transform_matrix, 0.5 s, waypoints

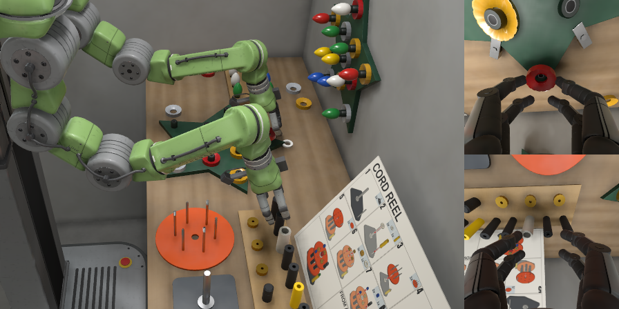R 541 -270 971, 34 0 -94, 0 100 0, 61, tips 18 -38 147, 18 38 147, -18 38 147, -18 -38 146. L 604 75 902, 34 -5 -94, 15 99 0, 43, tips 18 28 147, 18 -31 147, -18 -20 145, -18 19 145. Base. Camera 292 -1079 1879, 13 73 -67, 99 -12 6
right matrix: -0.941 0.002 0.340 0.541 0.003 1.000 0.002 -0.270 -0.340 0.003 -0.941 0.971; gripper: 0.061; thumb: 0.018 -0.038 0.147; index: 0.018 0.038 0.147; middle: -0.018 0.038 0.147; ring: -0.018 -0.038 0.146
left matrix: -0.928 0.154 0.339 0.604 0.145 0.988 -0.052 0.075 -0.343 0.000 -0.939 0.902; gripper: 0.043; thumb: 0.018 0.028 0.147; index: 0.018 -0.031 0.147; middle: -0.018 -0.020 0.145; ring: -0.018 0.019 0.145
base: 0.000 0.000 0.000

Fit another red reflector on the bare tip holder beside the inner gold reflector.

right matrix: -0.941 0.002 0.340 0.541 0.003 1.000 0.002 -0.271 -0.340 0.003 -0.941 0.971; thumb: 0.018 -0.039 0.147
left matrix: -0.928 0.154 0.339 0.604 0.145 0.988 -0.052 0.075 -0.343 0.001 -0.939 0.884; gripper: 0.029; thumb: 0.018 0.021 0.145; index: 0.018 -0.021 0.144
